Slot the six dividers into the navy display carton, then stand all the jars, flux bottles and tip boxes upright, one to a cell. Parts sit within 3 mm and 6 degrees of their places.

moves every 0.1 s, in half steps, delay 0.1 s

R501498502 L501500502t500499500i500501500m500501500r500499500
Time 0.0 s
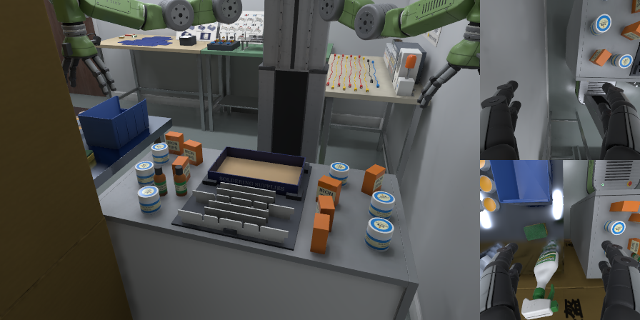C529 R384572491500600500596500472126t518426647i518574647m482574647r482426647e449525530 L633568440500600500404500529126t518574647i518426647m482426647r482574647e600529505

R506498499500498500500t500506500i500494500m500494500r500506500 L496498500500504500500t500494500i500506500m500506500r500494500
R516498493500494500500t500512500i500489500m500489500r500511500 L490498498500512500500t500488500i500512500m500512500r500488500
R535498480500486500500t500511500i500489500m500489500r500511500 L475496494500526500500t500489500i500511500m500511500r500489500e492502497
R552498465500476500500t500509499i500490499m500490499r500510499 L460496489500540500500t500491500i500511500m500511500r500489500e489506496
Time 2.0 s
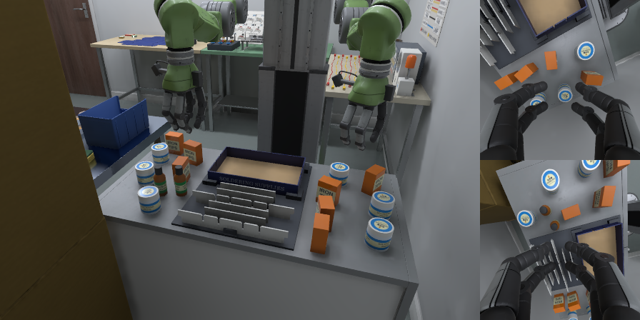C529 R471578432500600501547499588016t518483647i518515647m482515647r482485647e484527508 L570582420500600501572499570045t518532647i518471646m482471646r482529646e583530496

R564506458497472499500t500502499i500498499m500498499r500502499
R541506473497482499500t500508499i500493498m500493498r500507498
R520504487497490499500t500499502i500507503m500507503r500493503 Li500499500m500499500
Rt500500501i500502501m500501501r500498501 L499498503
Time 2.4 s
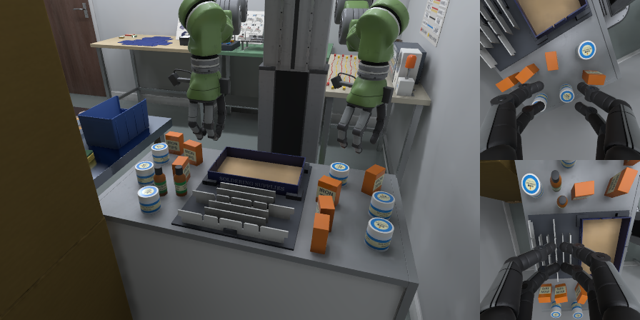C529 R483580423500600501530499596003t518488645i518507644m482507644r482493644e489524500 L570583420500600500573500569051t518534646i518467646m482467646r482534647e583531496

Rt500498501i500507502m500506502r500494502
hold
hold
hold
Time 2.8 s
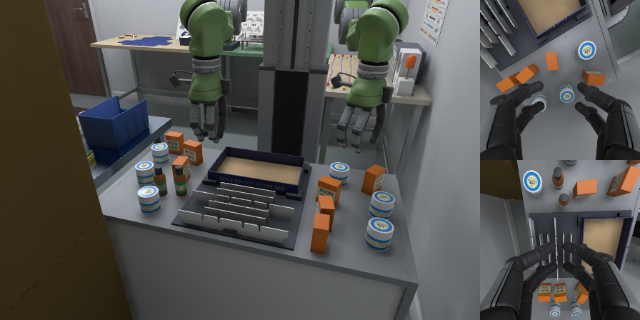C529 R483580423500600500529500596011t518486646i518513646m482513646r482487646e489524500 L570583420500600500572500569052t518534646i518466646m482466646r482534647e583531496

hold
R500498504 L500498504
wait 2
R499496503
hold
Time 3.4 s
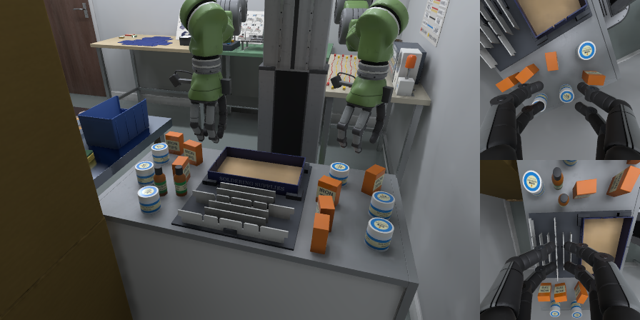C529 R483580423500600500529500596012t518486646i518514646m482514647r482487647e489525500 L570583420500600500572500569052t518534646i518466646m482466646r482534647e583531496

L501498502 B500501500
B502510500
B504524500
B507537499
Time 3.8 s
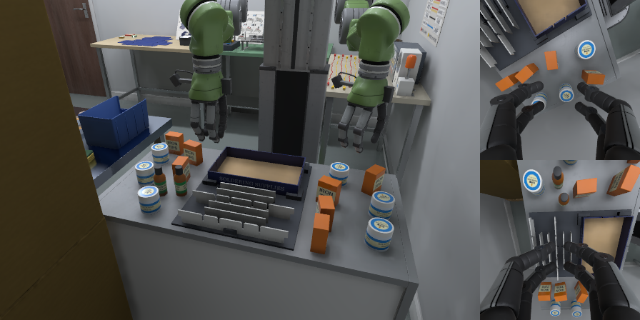C529 R484580423501600500529500596012t518486646i518514646m482514647r482487647e490524500 L571582420501600500572500569052t518534646i518466646m482466646r482534647e584531496

B508541499
B508539500
B505528500
B502513500
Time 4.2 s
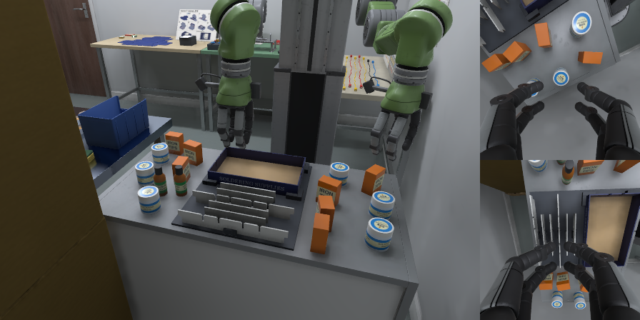C529 R501580414500600500529500596012t518486646i518514646m482514647r482487647e504524493 L588584411500600500572500569052t518534646i518466646m482466646r482534647e598531488

hold
hold
hold
hold
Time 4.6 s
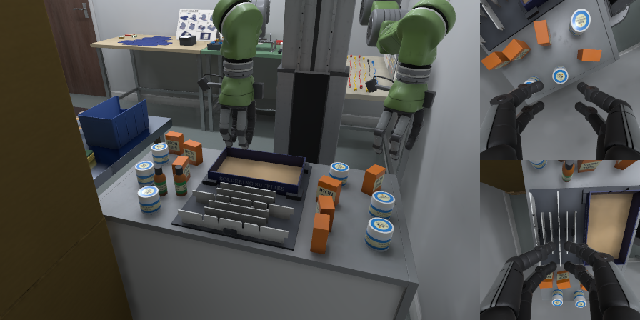C529 R499580415501600500529500596012t518486646i518514646m482514647r482487647e507525492 L586582412501600499573500569052t518534646i518466646m482466646r482534647e600531487

hold
hold
hold
hold
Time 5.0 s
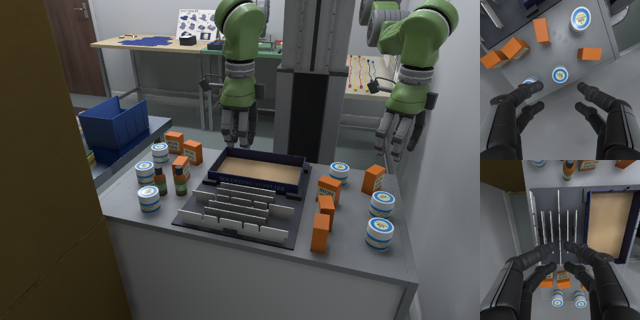C529 R501580414500600500529500596012t518486646i518514646m482514647r482487647e507524491 L588583411500600500572500569052t518534646i518466646m482466646r482534647e600531487

hold
hold
L494490505500506500500
L490484507500516500500
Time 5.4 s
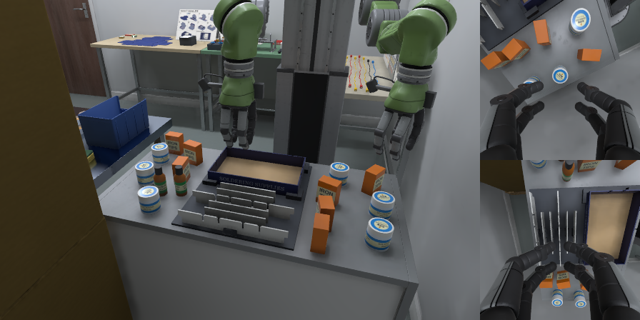C529 R500580415500600500529500596012t518486646i518514646m482514647r482487647e507524491 L587583411500600500573500569052t518534646i518466646m482466646r482534647e601531487

R503500501 L480476514500530500500
R501500502 L468472521500546500500
L451466529500562500500
L442466533500570500500e484486509
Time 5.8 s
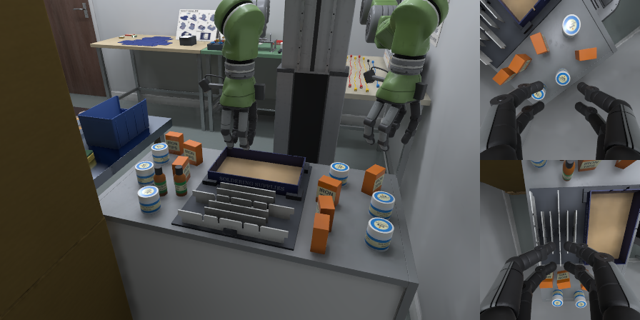C529 R501580414500600500529500596012t518486646i518514646m482514647r482487647e507525491 L583578414500600499588500548052t518534646i518466646m482466646r482534647e599528489

L444466532502566499500e485492507
L453468528502558499500e486496504
L467472519500542500500e489498500
L482480513501528502500e493496499
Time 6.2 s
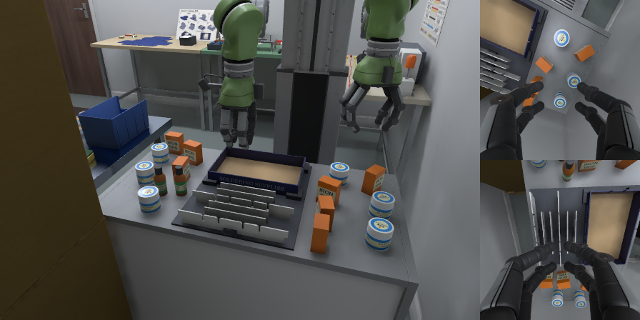C529 R500580414500600500529500596012t518486646i518514646m482514647r482487647e507525491 L572571420501600499600499506052t518534646i518466646m482466646r482534647e597526491

L492486506e496494495
Le498496495
hold
hold
hold
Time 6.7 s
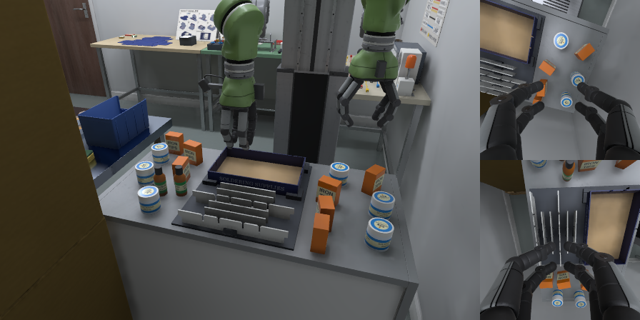C529 R500580414500600500529500596012t518486646i518514646m482514647r482487647e507525491 L570569420500600500600500497052t518534646i518466646m482466646r482534647e596526491

hold
R501498502
R503498501
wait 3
R500502504 L500502504
R500512504e499512498 L500512504e498514496
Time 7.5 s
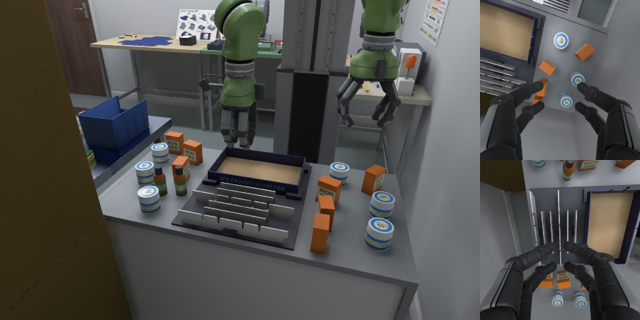C529 R501580414500600500529500596012t518486646i518514646m482514647r482487647e507525491 L570569420500600500600500498052t518534646i518466646m482466646r482534647e596526491

R501526502e498526496 L499526503e498528495
R501540502e498540496 L501540502e498542495
R501550502e498548496 L501550502e498550496
R499560503e499554498 L501560502e499556498
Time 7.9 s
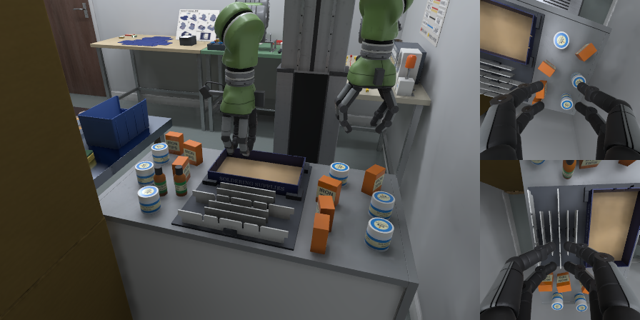C529 R501585414500600500529500596012t518486646i518514646m482514647r482487647e507529491 L570574421500600500600500498052t518534646i518466646m482466646r482534647e596531491

R501554502e499550498 L501554502e498552496
R501544502e499544498 L499544503e498546496
R501542502e499544498 L499542503e498544496
R500544504e499546498 L500544504e498546496
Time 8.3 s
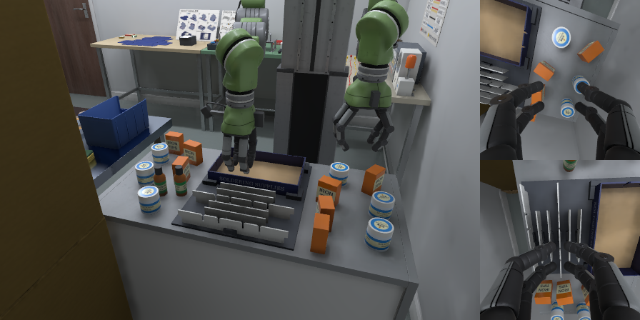C529 R501596414500600500529500596012t518486646i518514646m482514647r482487647e507540491 L570585420500600500600500498052t518534646i518466646m482466646r482534647e596541491

R499544503e499546498 L502544504e498546496
R499544503e498544496 L501544502e498546496
R501544502e498544496 L501544502e498546496
R501542502e499544498 L501542502e498544496
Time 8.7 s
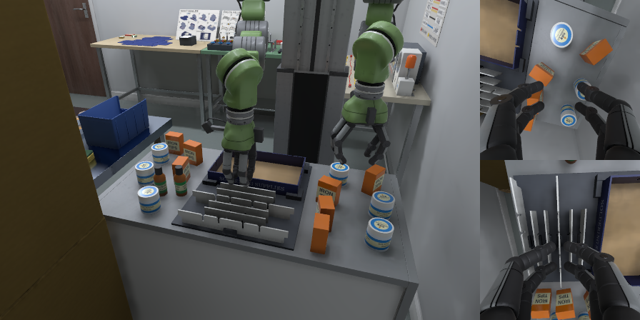C529 R501606414500600500529500596012t518486646i518514646m482514647r482487647e507549491 L570595421500600500600500498052t518534646i518466646m482466646r482534647e596551491

R501534502e498540496 L501534502e498538496
R499524503e498532496 L499524503e498530495
hold
hold
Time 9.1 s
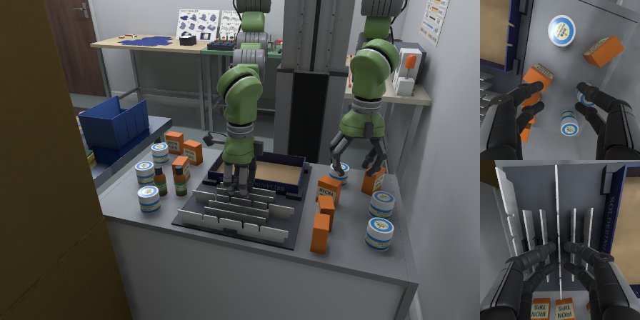C529 R501614414500600500529500596012t518486646i518514646m482514647r482487647e507557491 L570602421500600500600500498052t518534646i518466646m482466646r482534647e596559491

hold
hold
L501500502
R501502502500498500500
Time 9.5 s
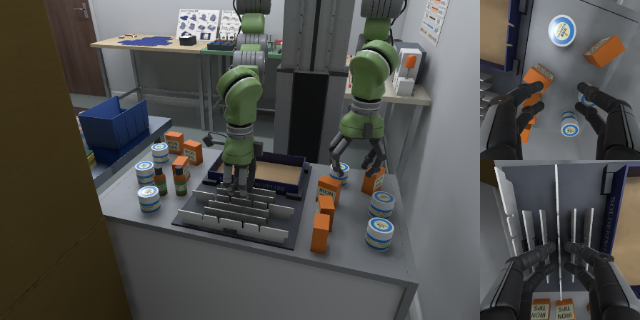C529 R501614414500600500529500596012t518486646i518514646m482514647r482487647e507558491 L570602421500600500600500498052t518534646i518466646m482466646r482534647e596559491

R503508501
R504516500
R504524500
R503530501t500503500i500498500m500497500r500503500
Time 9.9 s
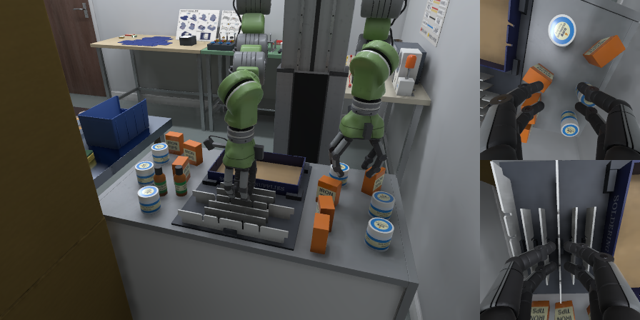C529 R501616414500600500528500596012t518486646i518514646m482514647r482487647e507558491 L570602421500600500600500498052t518534646i518466646m482466646r482534647e596559491

R501524502t500505500i500496500m500495500r500505500
R501516502m500495500r500505500
Rt500505500i500496500m500495500r500505500
Rt500505500i500496500m500495500r500505500
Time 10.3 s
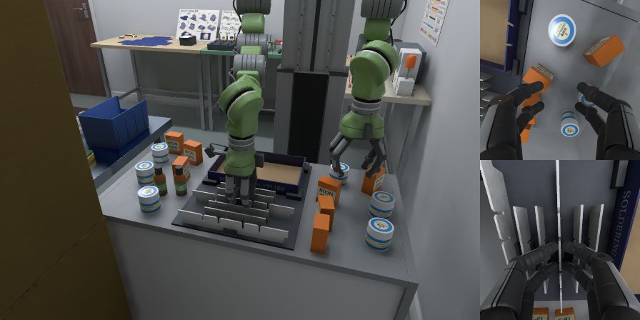C529 R502621414500600500528500596004t518491646i518510646m482509647r482491647e507561491 L570602420500600500600500498052t518534646i518466646m482466646r482534647e596559491

Ri500496500m500499500
R499496503t500501499i500498499m500497498r500503498
R499486503t500509495i500487494m500485493r500514493
R499474503t500516491i500477487m500474486r500523486
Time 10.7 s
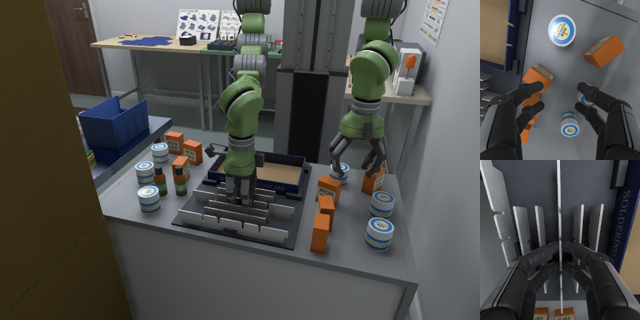C529 R501620414500600500528500596000t518493647i518509647m482509647r482493647e507561491 L570602421500600500600500498052t518534646i518466646m482466646r482534647e596559491

R501462502t500520489i500473484m500470483r500528483
R502458505m500472483
R505458515
R507462530t500518490
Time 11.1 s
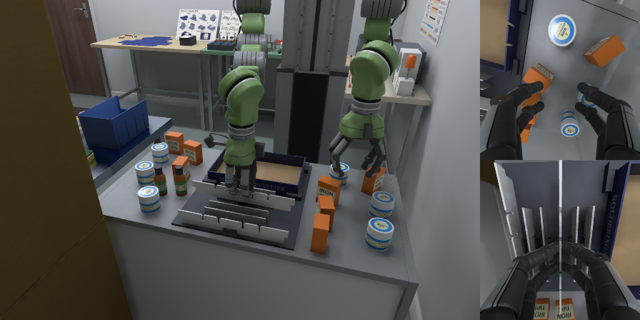C529 R502613414500600500528500596000t518495646i518508646m482507646r482494646e507558491 L570602420500600500600500498052t518534646i518466646m482466646r482534647e596559491

R513470553
R522480578
R530488605503500501500
R534492623
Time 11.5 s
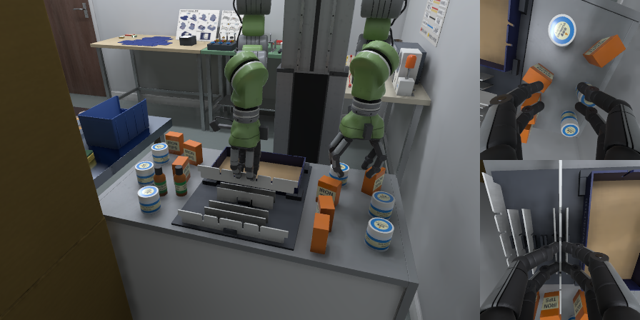C529 R505608426500600499528501596000t518495646i518508646m482507646r482494646e509560500 L570603420500600500600500498052t518534646i518466646m482466646r482534647e596559491

R537498630503500501500
R534502625
R529504603
R522504578505500502500e504514562
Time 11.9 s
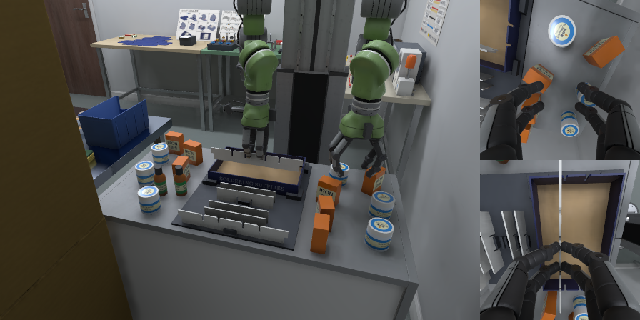C529 R512607451499600498528502596000t518495646i518508646m482507646r482494646e512564524 L570602421500600500600500498052t518534646i518466646m482466646r482534647e596559491

R514506551e503514536
R509506529e502514519 Le499500498
R504506514
R501506506
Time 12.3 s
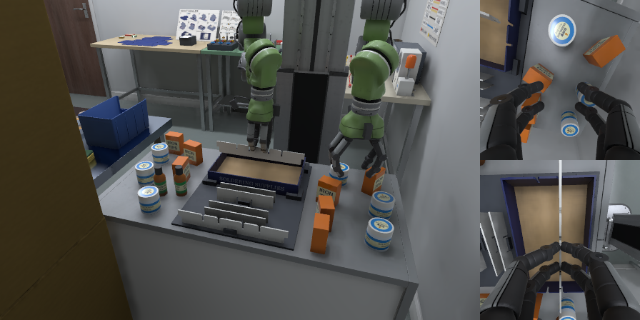C529 R514608460498600500528501596000t518495646i518508646m482507646r482494646e512567533 L570603420500600500600500498052t518534646i518466646m482466646r482534647e596560491

hold
hold
R501500502
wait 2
R504498500501496502500
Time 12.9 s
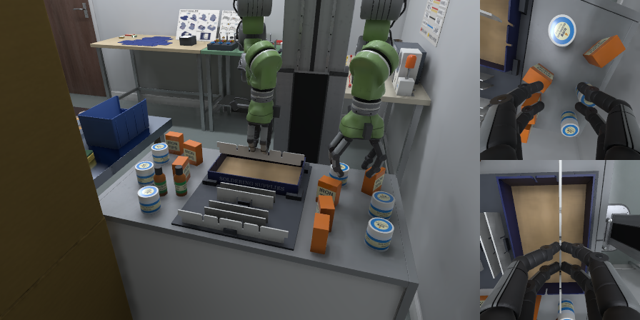C529 R514609460498600501528500596000t518495646i518508646m482507646r482494646e512568534 L570602421500600500600500498052t518534646i518466646m482466646r482534647e596560491

R505502498502494504500
R504516498
R501532502
R501532502
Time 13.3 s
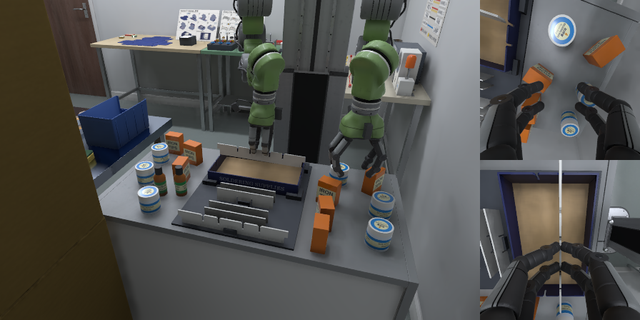C529 R515611460497600502526499597000t518495646i518508646m482507646r482494646e513568533 L570602421500600500600500498052t518534646i518466646m482466646r482534647e596559491

R501522502
R504510500
R507504501
R504504500499500498500
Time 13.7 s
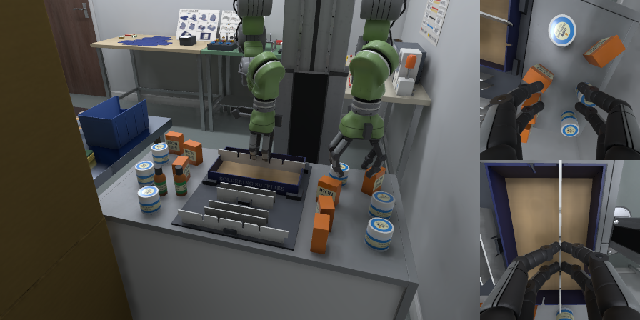C529 R516615459497600502526499597000t518495646i518508646m482507646r482494646e513571533 L570602421500600500600500498052t518534646i518466646m482466646r482534647e596560491

R501510502499500494500
R497516503
R497518503498500496500
R499518503
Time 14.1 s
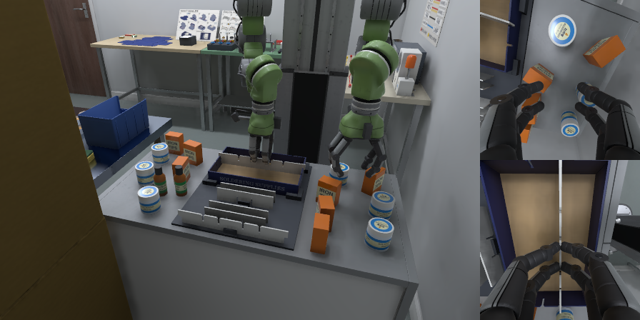C529 R516618460500600502526499597000t519495646i518508646m482507646r482494646e512573533 L570602421500600500600500498052t518534646i518466646m482466646r482534647e596560491

R501514502
hold
R499506503
hold
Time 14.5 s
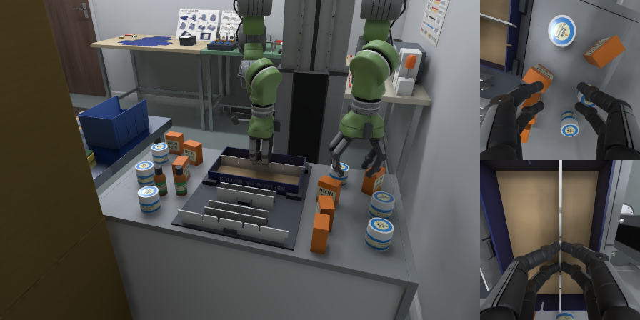C529 R516619460500600501526499597000t519495646i518507646m482507646r482494646e512574534 L570602421500600500600500498052t518534646i518466646m482466646r482534647e596559491

hold
R499504503t500513494i500480490m500480490r500520490
Rt500504499i500494498m500494498r500506498
Rt500499500i500501500m500501500r500499500
R499504503t500499500i500501500m500501500
